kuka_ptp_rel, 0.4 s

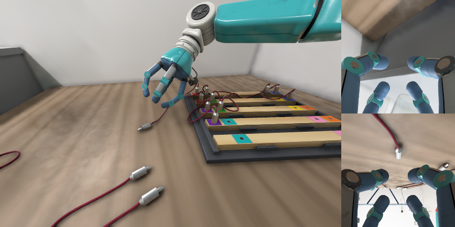R joints 74 27 -65 71 118 -77 -122, 443 16 75, -44 56 -71, -86 -3 51, 34, tips 0 -24 123, 24 0 123, 0 24 123, -24 0 123. L joints 124 102 -120 123 -107 65 -118, 464 459 212, 52 23 -82, -81 -16 -56, 34, tips 0 24 123, 24 0 123, 0 -24 123, -24 0 123. Torso joints 366. Base. Head -3 32. Camera 168 -5 199, 85 -4 -52, -5 -100 0

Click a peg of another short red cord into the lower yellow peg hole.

R: PTP_REL {A1 -0.55, A2 -1.75, A3 -0.10, A4 -2.95, A5 0.09, A6 -1.49, A7 -3.45}
R: GRIP(34.2)
L: PTP_REL {A1 -0.03, A2 -0.03, A3 -0.02, A4 -0.05, A5 0.01, A6 -0.05, A7 -0.02}
L: GRIP(34.7)
